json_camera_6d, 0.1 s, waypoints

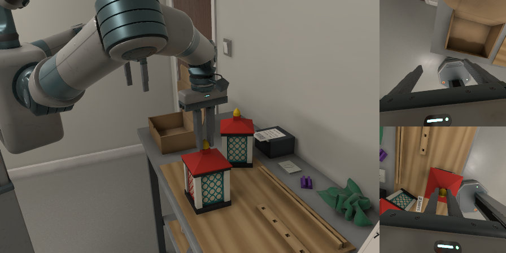R 44 48 932, 6 91 40, -90 22 -38, 24. L -233 -182 1423, 5 91 40, 64 28 -72, 128. Base. Camera 633, -5 -91 -40
{"right": {"position": [0.044, 0.048, 0.932], "rotation": [0.432, 0.343, -0.834, -0.900, 0.221, -0.376], "gripper": 0.024}, "left": {"position": [-0.233, -0.182, 1.423], "rotation": [0.768, -0.296, 0.568, 0.638, 0.281, -0.717], "gripper": 0.128}, "base": [0.000, 0.000, 0.000]}

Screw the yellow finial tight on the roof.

{"right": {"position": [0.044, 0.050, 0.934], "rotation": [0.436, 0.343, -0.832, -0.898, 0.221, -0.380], "gripper": 0.037}, "left": {"position": [-0.233, -0.182, 1.423], "rotation": [0.768, -0.297, 0.568, 0.638, 0.280, -0.717], "gripper": 0.128}, "base": [0.000, -0.001, 0.000]}
